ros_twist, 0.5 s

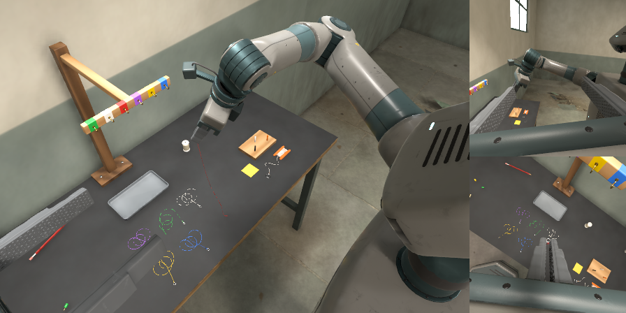R 556 -105 442, 44 11 -89, 44 -89 11, 8. L 344 208 678, 6 -100 -7, -97 -8 24, 128. Camera 120 259 1003, 44 -50 -75, -75 -66 0

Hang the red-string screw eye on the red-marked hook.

right_twist: {linear: {x: 0.103, y: 0.146, z: 0.132}, angular: {x: 0.14, y: 0.07, z: -0.38}}
right_gripper: {position: 0.008}
left_twist: {linear: {x: 0.000, y: 0.003, z: 0.000}, angular: {x: 0.00, y: 0.00, z: 0.00}}
left_gripper: {position: 0.128}
